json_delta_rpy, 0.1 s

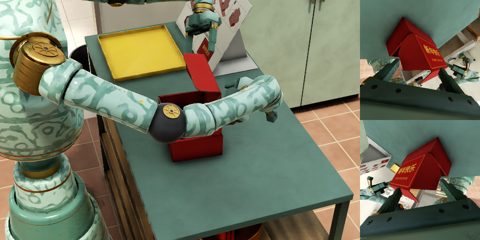R 531 -170 219, -24 74 -63, -52 -65 -56, 99. L 556 121 215, -32 -71 -63, 46 -70 55, 101. Base. Camera 41 -1409 1228, 22 75 -63, 96 -29 -2

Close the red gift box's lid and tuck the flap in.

{"right": {"position": {"x": 0.1, "y": -0.3, "z": -0.1}, "rotation": {"roll": -0.3, "pitch": 0.1, "yaw": 0.0}}}
